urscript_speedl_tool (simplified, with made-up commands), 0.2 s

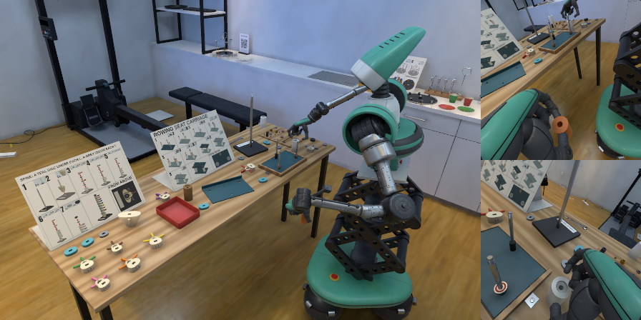R 332 858 1758, -14 94 -31, -92 -1 38, 34, tips 15 13 110, 15 80 110, 6 44 74, -10 40 66, -22 39 60. L 264 863 1067, 33 94 11, 30 0 -95, 12, tips 17 -28 107, 18 -64 109, 6 -45 63, -10 -43 56, -22 -42 51. Base. Camera 940, 0 49 87, 100 -1 0

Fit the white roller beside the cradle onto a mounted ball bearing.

right: speedl(in_tool([-0.004, -0.001, -0.001, 0.00, 0.00, 0.00]), a=5)
right: rq_move(165)
right: set_thumb([0.000, 0.000, 0.000])
right: set_index([0.000, 0.000, 0.000])
right: set_middle([0.000, 0.000, 0.000])
right: set_ring([0.000, 0.000, 0.000])
right: set_little([0.000, 0.000, 0.000])
left: speedl(in_tool([0.000, 0.000, 0.000, 0.00, 0.00, 0.00]), a=5)
left: rq_move(255)
left: set_thumb([0.000, 0.000, 0.000])
left: set_index([0.000, 0.000, 0.000])
left: set_middle([0.000, 0.000, 0.000])
left: set_ring([0.000, 0.000, 0.000])
left: set_little([0.000, 0.000, 0.000])
set_base([0.000, 0.000, 0.00])
